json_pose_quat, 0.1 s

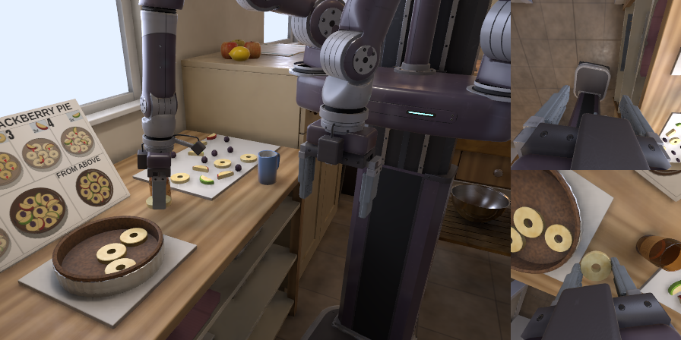R 373 -420 86, 9 -6 -99, -65 -76 -1, 55. L 350 2 213, 0 0 -100, 0 -100 0, 94. Base. Camera 849 201 502, -74 -53 -42, -59 81 0
{"right": {"position": [0.373, -0.420, 0.086], "rotation": [0.012, 0.937, -0.346, 0.051], "gripper": 0.055}, "left": {"position": [0.350, 0.002, 0.213], "rotation": [0.000, -1.000, 0.000, 0.000], "gripper": 0.094}, "base": [0.000, 0.000, 0.000]}

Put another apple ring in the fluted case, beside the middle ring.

{"right": {"position": [0.382, -0.419, 0.086], "rotation": [-0.027, 0.935, -0.351, 0.049], "gripper": 0.050}}
